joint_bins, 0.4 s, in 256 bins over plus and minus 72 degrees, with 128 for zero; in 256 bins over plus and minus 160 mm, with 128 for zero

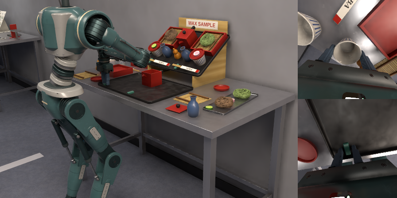R joints 55 5 -90 107 -124 97 100, 271 64 22, 0 0 -100, 0 -100 0, 28. L joints 73 50 -85 65 83 -79 -46, 543 403 54, -1 0 -100, -87 -49 0, 75. Torso joints 427. Base. Camera -827 -1615 606, 61 72 -33, 75 -66 -3

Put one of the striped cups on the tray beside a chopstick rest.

130 141 133 140 132 131 131 33 137 135 126 153 130 119 146 155 128 128 128 128
